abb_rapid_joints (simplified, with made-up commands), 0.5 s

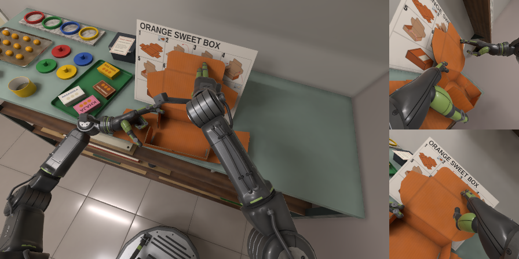R joints 103 -9 -84 50 65 -62 43, 632 159 1032, 21 9 -97, 91 36 22, 62, tips 24 76 101, 27 144 96, 15 162 90, -9 38 59, -21 38 54. L joints 17 50 -6 84 138 -58 -7, 497 280 917, -6 -99 -12, -97 8 -23, 96, tips 16 10 124, 27 -143 97, 13 -132 117, -10 -37 59, -21 -38 54. Torso joints 310. Base. Camera 299 24 1510, 43 18 -89, 49 -87 6
T_ROB_R: MoveAbsJ [102.9,-8.9,-83.8,49.6,65.2,-62.0,43.3], v10, fine, tool0;
T_ROB_R: g_MoveTo 62.0;
T_ROB_R: Set_thumb [23.9,75.6,100.6];
T_ROB_R: Set_index [26.7,143.6,96.5];
T_ROB_R: Set_middle [15.1,161.7,89.5];
T_ROB_R: Set_ring [-9.4,37.9,58.9];
T_ROB_R: Set_little [-21.5,38.0,54.2];
T_ROB_L: MoveAbsJ [16.7,50.2,-6.5,83.5,138.2,-58.2,-7.2], v10, fine, tool0;
T_ROB_L: g_MoveTo 96.0;
T_ROB_L: Set_thumb [15.6,9.6,123.6];
T_ROB_L: Set_index [26.8,-143.3,96.6];
T_ROB_L: Set_middle [13.0,-132.4,116.7];
T_ROB_L: Set_ring [-9.6,-37.3,58.8];
T_ROB_L: Set_little [-21.0,-37.8,54.5];
Set_torso [309.7];
Set_base [0.0,0.0,0.0];

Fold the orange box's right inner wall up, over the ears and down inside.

T_ROB_R: MoveAbsJ [103.0,-9.5,-83.7,48.5,65.7,-62.4,42.3], v10, fine, tool0;
T_ROB_R: g_MoveTo 53.5;
T_ROB_R: Set_thumb [23.6,75.1,100.7];
T_ROB_R: Set_index [26.8,143.8,96.3];
T_ROB_R: Set_middle [-7.4,145.7,108.8];
T_ROB_R: Set_ring [-9.5,37.9,58.5];
T_ROB_R: Set_little [-21.2,38.0,54.3];
T_ROB_L: MoveAbsJ [16.4,51.0,-8.3,82.8,137.6,-58.2,-4.2], v30, fine, tool0;
T_ROB_L: Set_thumb [15.5,9.6,123.5];
T_ROB_L: Set_index [26.7,-143.2,96.8];
T_ROB_L: Set_middle [2.6,-120.6,124.3];
T_ROB_L: Set_ring [-9.7,-37.2,58.4];
T_ROB_L: Set_little [-20.5,-37.9,54.7];
Set_base [0.0,0.1,0.0];
